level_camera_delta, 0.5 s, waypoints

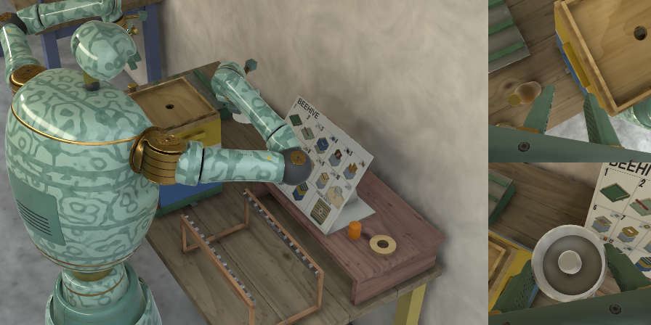R 7 1275 1781, 22 82 52, 93 -2 -37, 79. L -334 1281 2038, 34 94 -6, -15 0 -99, 37. Base. Camera 1664, 0 64 77, 100 0 0

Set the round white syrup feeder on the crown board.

R325513600506483500494 L500500500 B500500500
